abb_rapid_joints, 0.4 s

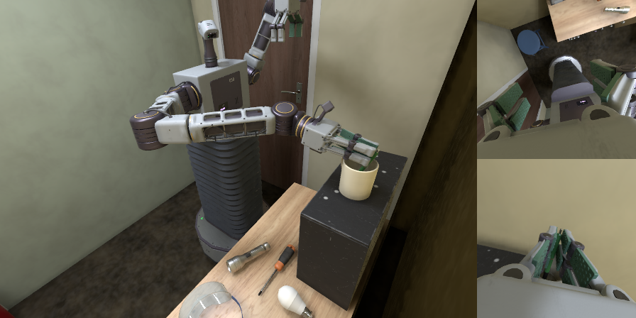R joints 100 52 -97 96 -160 44 -100, 824 -269 1247, 98 -1 -18, -1 -100 -1, 11. L joints 157 17 -116 79 -29 104 -126, 429 30 1451, 0 0 -100, 0 -100 0, 112. Torso joints 376. Camera 920 -798 1563, -59 59 -55, 75 65 -10
T_ROB_R: MoveAbsJ [99.7,52.3,-96.9,95.7,-159.5,44.4,-100.2], vmax, fine, tool0;
T_ROB_R: g_MoveTo 10.7;
T_ROB_L: MoveAbsJ [157.1,17.2,-115.8,79.4,-29.0,103.6,-125.6], vmax, fine, tool0;
T_ROB_L: g_MoveTo 112.0;
Set_torso [376.5];

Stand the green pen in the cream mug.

T_ROB_R: MoveAbsJ [99.7,52.4,-96.9,95.8,-159.4,44.5,-100.2], vmax, fine, tool0;
T_ROB_R: g_MoveTo 24.9;
